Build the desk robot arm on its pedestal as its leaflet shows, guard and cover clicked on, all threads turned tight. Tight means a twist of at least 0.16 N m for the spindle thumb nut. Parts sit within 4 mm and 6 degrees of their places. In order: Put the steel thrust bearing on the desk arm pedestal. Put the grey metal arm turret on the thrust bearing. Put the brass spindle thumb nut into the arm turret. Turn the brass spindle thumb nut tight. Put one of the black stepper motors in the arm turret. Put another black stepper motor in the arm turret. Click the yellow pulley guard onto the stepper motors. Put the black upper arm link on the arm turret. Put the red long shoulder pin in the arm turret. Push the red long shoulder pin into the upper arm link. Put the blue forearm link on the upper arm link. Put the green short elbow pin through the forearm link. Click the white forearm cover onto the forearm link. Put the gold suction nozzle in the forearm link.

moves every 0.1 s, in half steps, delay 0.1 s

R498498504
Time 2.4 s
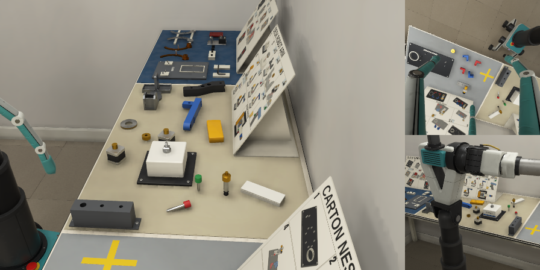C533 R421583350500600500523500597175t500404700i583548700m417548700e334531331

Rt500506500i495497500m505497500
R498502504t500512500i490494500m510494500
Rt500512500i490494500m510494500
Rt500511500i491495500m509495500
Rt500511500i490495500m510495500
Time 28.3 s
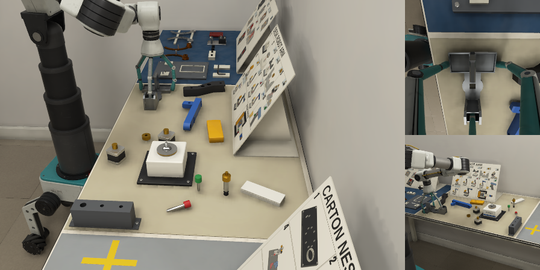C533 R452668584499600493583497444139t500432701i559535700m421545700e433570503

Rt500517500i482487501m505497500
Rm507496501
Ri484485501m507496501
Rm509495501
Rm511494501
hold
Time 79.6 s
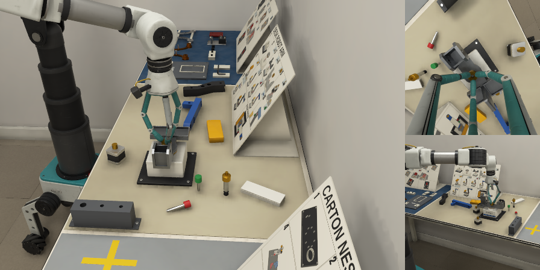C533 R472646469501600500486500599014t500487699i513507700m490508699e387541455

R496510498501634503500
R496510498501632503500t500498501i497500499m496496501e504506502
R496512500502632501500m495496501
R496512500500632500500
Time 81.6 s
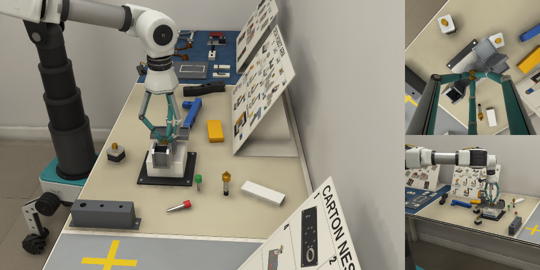C533 R472644469500600500594500534014t500487699i511507700m489507699e386541455

R498496504500372500500e502496501
R499496502500372500500
R499496502498372499500
R498498504498372499500
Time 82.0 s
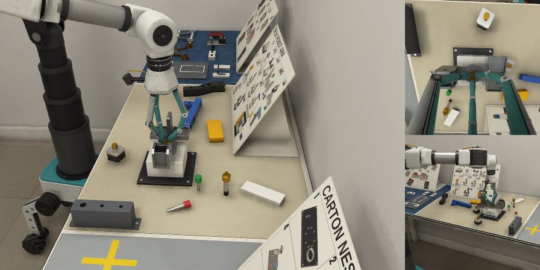C533 R472644469500600500538499593014t500487699i511507700m489507699e386541455

R498498504498372499500e500498500
R498498504500372500500
R499496502500378500500
R497498501500414500500
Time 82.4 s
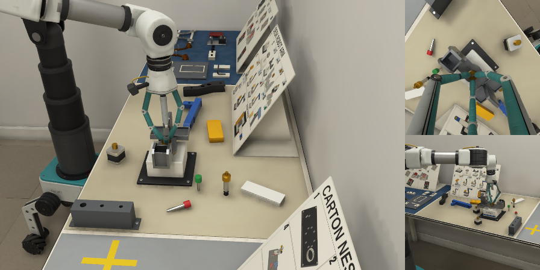C533 R472644469500600500465500594014t500487699i511507700m489507699e386540455

R497498501500454500500
hold
R498498504
hold
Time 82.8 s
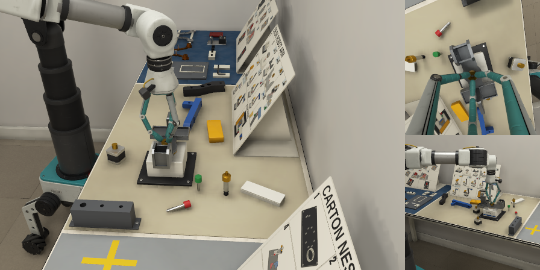C533 R472645469500600500439500580014t500487699i511507700m489507699e386541455

hold
Rt500494500i505503499m495503500
R499500502t500491500i508505499m492504500
R499506502i508504500
R499510502
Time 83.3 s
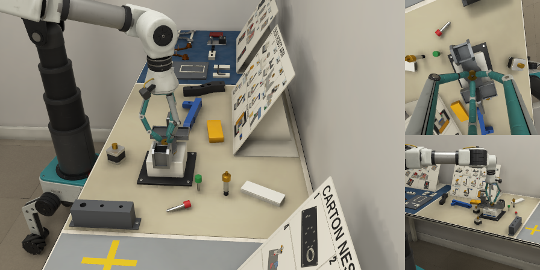C533 R472645469500600500439500580027t500480699i517510699m483510699e386541455

R498516504
R498516504
R498512504
hold
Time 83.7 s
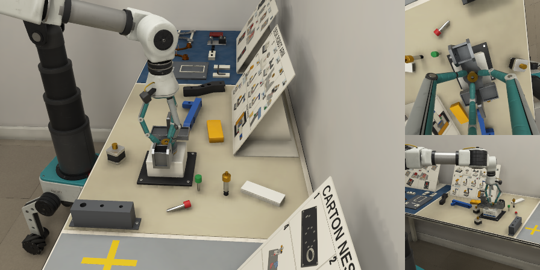C533 R472647469500600500440500580032t500478699i519511700m481511699e387542455

hold
R496498503
hold
hold
Rt500504500i495498500m504498500
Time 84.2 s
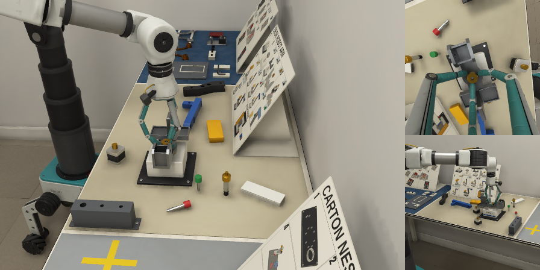C533 R472648469500600500440500580032t500478699i519511700m481511699e387542455

hold
Rt500504500i495498500m504498500
Rt500505500i496497500m499500500
Rt500504499i495497498m505497498
Rt500511496i485491494m515491494
